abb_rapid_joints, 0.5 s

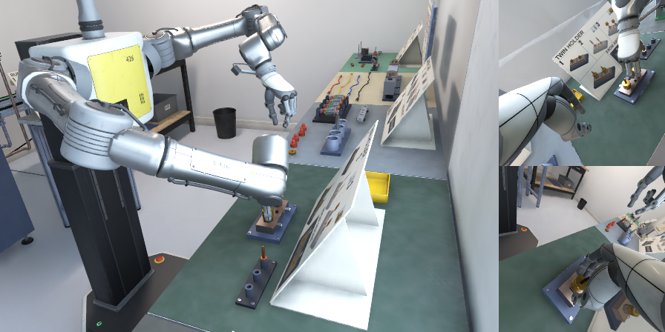R joints 77 46 -96 72 -43 58 89, 616 -106 64, 0 -2 -100, -34 94 -2, 38, tips 14 24 134, 26 78 135, 7 78 135, -11 43 71. L joints 81 70 -73 118 -112 61 -127, 565 155 212, 0 0 -100, -94 34 0, 11, tips 15 -31 134, 16 -69 135, 7 -47 81, -10 -44 72. Torso joints 709. Base. Camera 925 -837 589, -39 81 -44, 91 40 -7
T_ROB_R: MoveAbsJ [76.7,46.4,-95.7,71.9,-43.0,57.6,89.0], vmax, fine, tool0;
T_ROB_R: g_MoveTo 37.7;
T_ROB_R: Set_thumb [14.2,23.8,133.7];
T_ROB_R: Set_index [26.0,77.9,135.3];
T_ROB_R: Set_middle [6.8,77.5,134.9];
T_ROB_R: Set_ring [-10.6,43.3,70.9];
T_ROB_L: MoveAbsJ [81.4,69.5,-73.1,117.6,-112.0,61.1,-126.6], vmax, fine, tool0;
T_ROB_L: g_MoveTo 10.6;
T_ROB_L: Set_thumb [15.4,-31.4,134.0];
T_ROB_L: Set_index [16.3,-69.0,135.1];
T_ROB_L: Set_middle [6.9,-47.2,80.5];
T_ROB_L: Set_ring [-10.4,-43.9,71.5];
Set_torso [708.7];
Set_base [0.0,0.0,0.0];

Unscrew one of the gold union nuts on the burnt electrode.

T_ROB_R: MoveAbsJ [77.2,52.9,-98.7,83.5,-46.4,36.6,112.6], vmax, fine, tool0;
T_ROB_R: g_MoveTo 7.9;
T_ROB_R: Set_thumb [15.9,37.2,133.7];
T_ROB_R: Set_index [26.0,65.3,135.4];
T_ROB_R: Set_middle [6.9,68.5,135.1];
T_ROB_R: Set_ring [-10.6,43.5,70.6];
T_ROB_L: MoveAbsJ [81.4,69.4,-73.1,117.4,-112.0,61.2,-126.7], vmax, fine, tool0;
T_ROB_L: g_MoveTo 10.5;
T_ROB_L: Set_thumb [15.4,-31.7,133.8];
T_ROB_L: Set_index [15.8,-69.3,135.0];
T_ROB_L: Set_middle [6.8,-47.3,80.4];
T_ROB_L: Set_ring [-10.4,-43.9,71.6];
